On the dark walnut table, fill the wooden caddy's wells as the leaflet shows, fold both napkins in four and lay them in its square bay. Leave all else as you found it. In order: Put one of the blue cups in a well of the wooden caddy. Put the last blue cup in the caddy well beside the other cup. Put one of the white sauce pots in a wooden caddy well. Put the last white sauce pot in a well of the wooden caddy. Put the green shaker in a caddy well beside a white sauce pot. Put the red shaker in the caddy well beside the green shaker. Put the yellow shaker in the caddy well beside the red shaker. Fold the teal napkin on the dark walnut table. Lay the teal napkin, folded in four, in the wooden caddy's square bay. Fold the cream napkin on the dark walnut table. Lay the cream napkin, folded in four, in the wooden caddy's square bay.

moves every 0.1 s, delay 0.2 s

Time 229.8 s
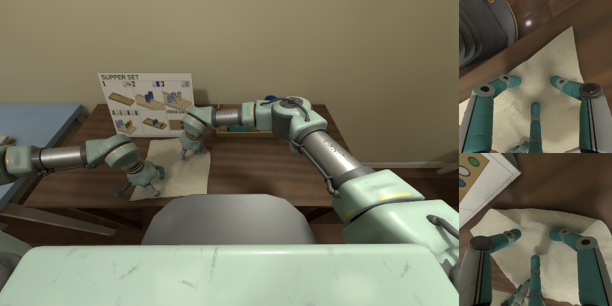C556 R454644350466593513549529418054t500464646i529518646m469518646e540572324 L425647308501600501400501496056t500536646i531482647m469482646e367565275 E500555

R513500518i505501501
R513500517
R513500518
R513500517i506502502
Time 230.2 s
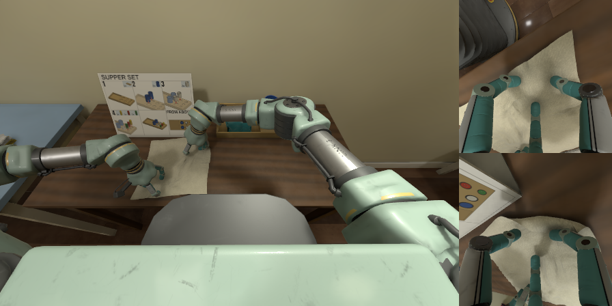C556 R457644356466593513549529418054t500464646i529517646m469518646e541572325 L425647309501600501400501496056t500536646i531482647m469482646e367565275 E500555

R513500518
R510500514 Li502498501
R507500509i507502502
hold
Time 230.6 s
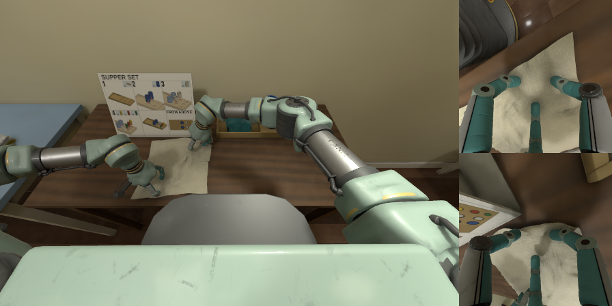C556 R461644362466593513549529418054t500464646i530517646m469518646e543572325 L425647309501600501400501496056t500536646i531482647m469482646e367565275 E500555

hold
Ri507502501 Li502499501
Ri508502501
L500499498
R501497499 L500496498
R502492498 L500491499
R503483496499500499500 L499482502
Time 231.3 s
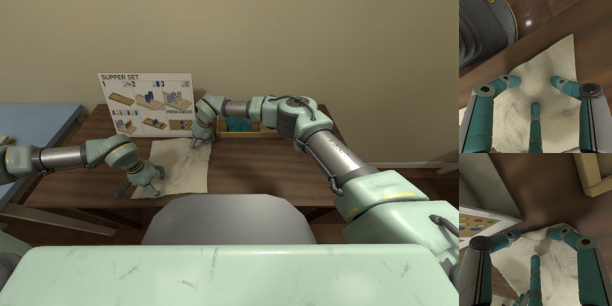C556 R461644363466593513549529418055t500464646i531517646m469518646e543571325 L424647308501600501400501496056t500536646i531481647m469482646e367565275 E500555

R504476491499499498500i504502501 L497475506500499501500i500501499
R507476482497499494500i497500499 L490475517i499501499
R512483472496498489500i495499499 L483480527500498501500
R516489464495497485500i495498499 L476486537500497500500
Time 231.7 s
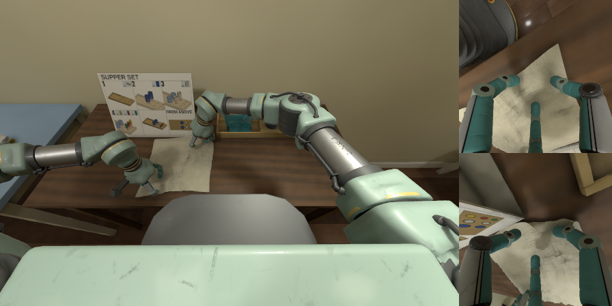C556 R462639362467594512550528418060t500464646i537520648m469518646e544567325 L424642309500600501400500495057t500536646i532481647m469482646e366562274 E500555

R518494460494497482500 L472489542500496500500
R519496459493497482500i498499500 L472491543500496500500
R518497461493497482500 L474492541
R515496468495497486500i499500500 L480493532500498501500
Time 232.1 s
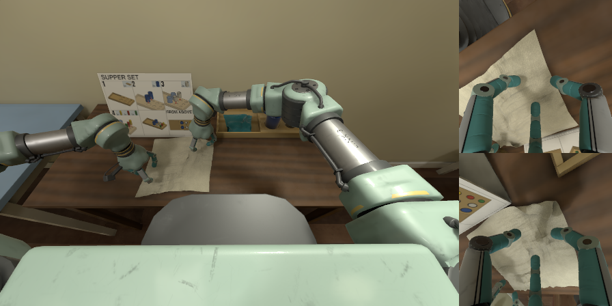C556 R468636351483598506555514418056t500464646i532518647m469518646e542559326 L415637321500600500400500492056t500536646i531482647m469482646e366560275 E500555

R511497477496498490500 L486495523500498501500
R507498486498499494500 L492496512
hold
hold
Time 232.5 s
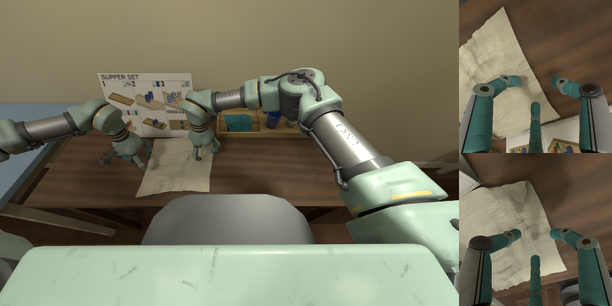C556 R473636341498600500559501419056t500464646i531518647m469518646e540555326 L409636332500600500401500489056t500536646i531482647m469482646e368559278 E500555

hold
hold
R503502500 L504502501
R505506501500500499500 L507507502500501501500
R509514502500501498500 L511515504e510506515
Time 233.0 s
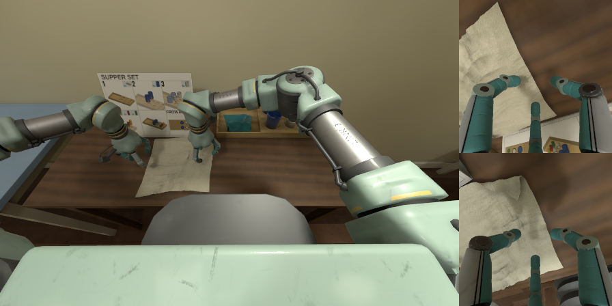C556 R473636340500600500559500419056t500464646i531518647m469518646e539555326 L408635333499600500401499489056t500536646i531482647m469482646e368559278 E500555

R511520503501501497500 L514521505500501502500
R510522502 L512523505500501502500
R507521501 L509521503
R504516499 L504516501
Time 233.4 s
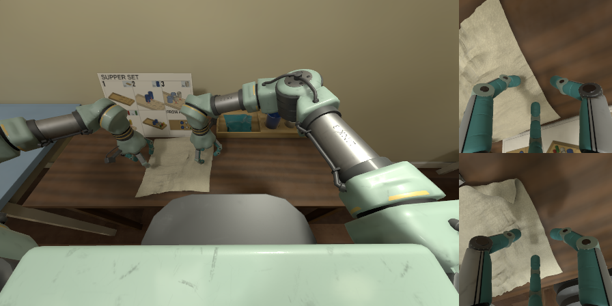C556 R476642341502600500558499419056t500464646i531518647m469518646e539558326 L411642335498600500401498490056t500536646i531482647m469482646e371561283 E500555

R502511498 L502510499
L501505498
R501502499 L501501499
hold
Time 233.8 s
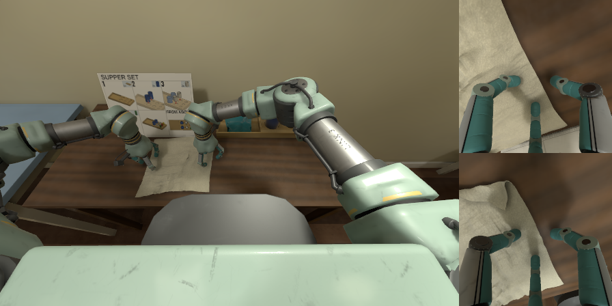C556 R477646341503600500558499419056t500464646i531518647m469518646e539561325 L412646335497600500401497490056t500536646i531482647m469482646e372564284 E500555

hold
hold
hold
R501500499 L501500499
R501501499 L501501499
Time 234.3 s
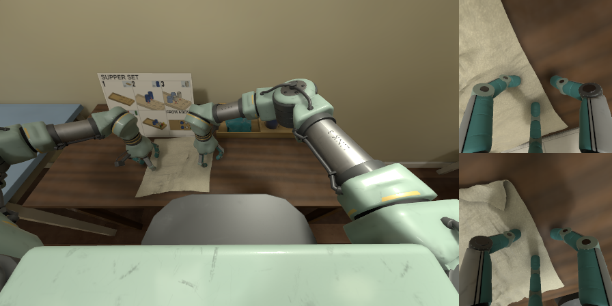C556 R477647341503600500558499419056t500464646i531518647m469518646e539562325 L412647335497600500401497490056t500536646i531482646m469482646e372564284 E500555

R501503499
Rm500501501
R501503499 L500502499
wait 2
Rt500499501
Li499500501
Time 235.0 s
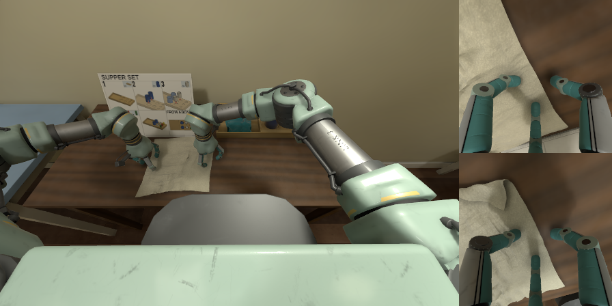C556 R476647342502600500558499419055t500465646i531518647m469518646e538562326 L412647336498600500400498490056t500536646i532482646m469483646e372564284 E500555

Rt500503501i496498500m502498501 Lt500497501i497502501m503501501
R501503499t500505500m503498501 L501501499t500496500i496502500m504502500
R501502499t500505500i496498500 Lt500495500i496502500m504502500
R500502499t500506500i496498500m504497500 L502502499t500495500i496502500m504502500
R500502499t500505500i496498500 Lt500495500i496502500m504502500
R500503499t500505500i496497500m504497500 L503501499t500495500m504502500
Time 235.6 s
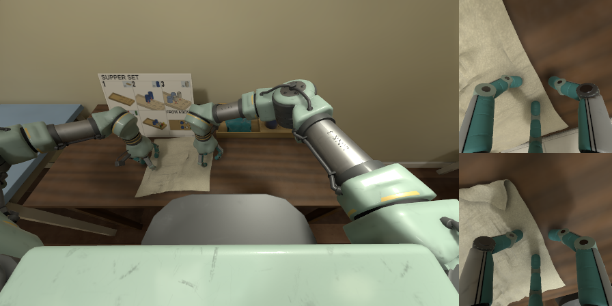C556 R476647342502600500558499419048t500469647i527516647m472517646e538562326 L412647336498600500400498490048t500532646i528484646m472484646e372564285 E500555

R500502498t500505500i496497500 L503501498t500495500i496502501m504502501
R499502498t500505500i496497500m503497500 L503501498t500495500
Rt500505500i496498500m503498501 Lt500495500i496501500m504502500
R499502498t500504500i495498500m503498501 L503501499t500495500i496502500m505502500
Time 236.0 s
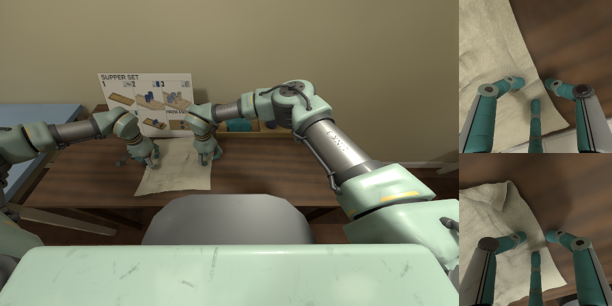C556 R476647342502600501558499419036t500476646i523513647m476515646e538562326 L413647336497600500401498490038t500525647i525487646m476487646e372564285 E500555

R499503498t500504500i495498500m503498501 Lt500495500i496502500
Rt500504500i495498500m503497500 L503501499t500495500i496502500m504502500
R500502499t500504501i496497500m503497501 L503502499t500495500i496501500m504502500
R500502498t500504501i496497500m503497501 L503502499t500495500i496501500
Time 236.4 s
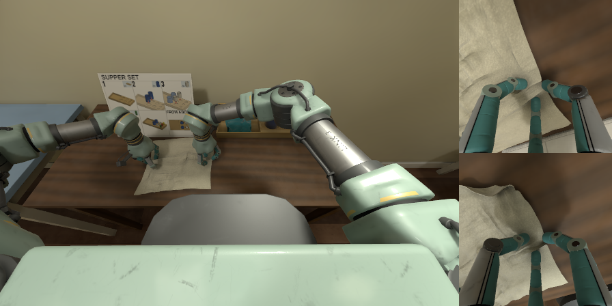C556 R475647342502600500558499419025t500481646i517510647m481512646e537562325 L413647336497600500401497490027t500519647i520489646m481489646e372564285 E500555

R499502498t500504501i495497500m503498501 L503502499t500495500i497501501m503501501
R499503498t500505500i495497500m504497500 Lt500495500i497501501m503501501
R499503498t500505500i495497500m504497500 L503503498t500495500i497501501m503501501
Rt500505500i495497499m503497500 L503503498t500494499i496502500m504502500
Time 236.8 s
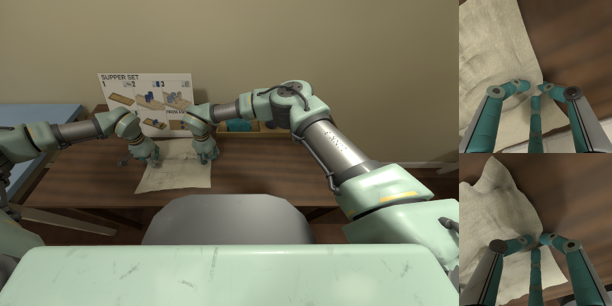C556 R474647342502600501558499419014t500487647i512507647m485510646e536562325 L414647336497600500401497490017t500513647i516491646m485492646e373565286 E500555

R499502498t500504500i495497499m503498500 L504503498t500493499i496502500m504502500
Rt500504500i495497499m503498500 L504503498t500492499i496502500m501500500
R499503498t500499500i495497499m504497500 L504502498t500497498i496502500
R499503498i494496499 L504502498t500501499i496502500m499499500
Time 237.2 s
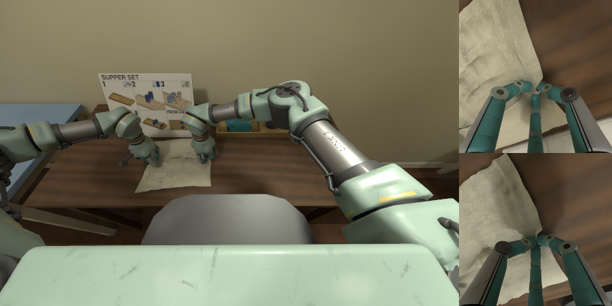C556 R474647342503600501558499419005t500493647i509506648m489508647e536562325 L415647336497600500401497490008t500508647i511494646m488493647e373565286 E500555

R498503498i498498499m504496500 Li496502500
Rm505497500 Lt500496499i497501499m503501499
R499502498m505497500 Lt500489495i490504494m511505495
Rt500506497i490495495m506496496 L501503499t500484491i484507489m517509490
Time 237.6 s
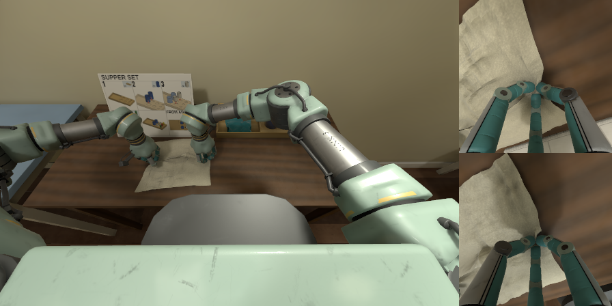C556 R473647342503600501558499419004t500490647i508505648m491505647e535562325 L415647336497600500401497490008t500510647i509496646m487493646e373565286 E500555

Rt500512494i482490490m512491491 Lt500484491i482510488m518509489
Rt500517491i476488485m518488486
Ri478488485 Lm516509490
hold
Rt500516491
